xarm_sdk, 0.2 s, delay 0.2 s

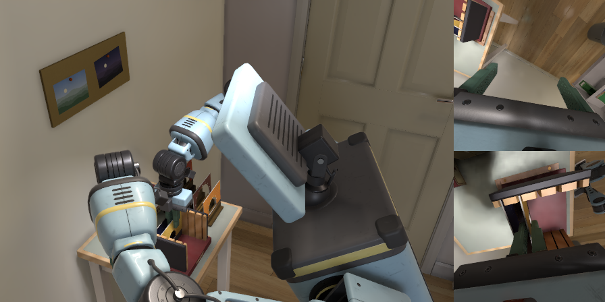R 479 -221 912, 0 1 -100, -95 30 1, 9. L 523 66 1090, 0 0 -100, 0 100 0, 110. Base. Camera 267 721 1770, 5 -84 -53, -100 -8 3
right.set_servo_cartesian([479.1, -220.7, 912.1, 179.6, 0.3, -107.6])
right.set_gripper_position(71)
left.set_servo_cartesian([523.3, 65.9, 1090.0, -180.0, 0.0, -180.0])
left.set_gripper_position(850)
base.move(0.0, 0.0, 0.0)

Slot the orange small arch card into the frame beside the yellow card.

right.set_servo_cartesian([479.0, -221.2, 922.2, 179.6, 0.4, -107.6])
right.set_gripper_position(121)
left.set_servo_cartesian([523.4, 66.1, 1090.0, -180.0, 0.0, -180.0])
base.move(-0.1, 0.0, 0.0)
